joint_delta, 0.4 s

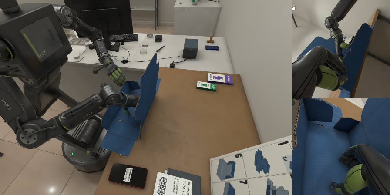R joints 39 26 -47 92 53 -66 -10, 499 -61 17, -1 1 -100, 59 80 0, 55, tips 15 12 124, 21 82 125, 4 83 125, -12 82 122, -28 85 109. L joints -2 51 -44 125 -40 -9 48, 373 82 56, 68 -32 -65, -25 74 -62, 5, tips 15 -37 124, 21 -57 126, 4 -57 125, -12 -58 121, -28 -60 110. Torso joints 423. Base. Camera 708 -509 609, -20 67 -72, 97 24 -6

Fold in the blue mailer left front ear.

R498493489477503494491511t497497500i499500500m502515504r500500500l500500500 L565490459473527493493500t500500500i500500499r500499500l500500500 B500500500
